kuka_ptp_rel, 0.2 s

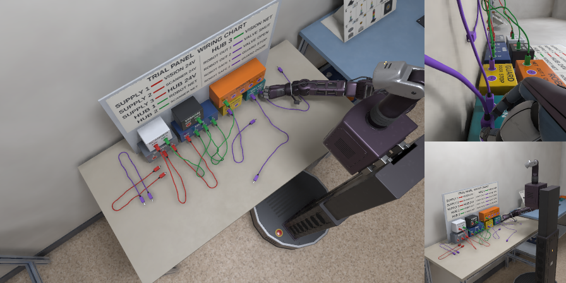R joints 24 35 -57 84 -54 11 43, 510 -42 46, 75 22 -63, -1 95 32, 3, tips 14 28 104, 14 50 105, 6 38 52, -8 36 47, -18 35 42. Torso joints 802. Base. Camera 7 613 1322, 32 -21 -92, -58 -82 -1

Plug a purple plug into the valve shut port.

PTP_REL {A1 0.29, A2 0.12, A3 -0.49, A4 0.03, A5 0.00, A6 -0.38, A7 0.40}
GRIP(0.0)
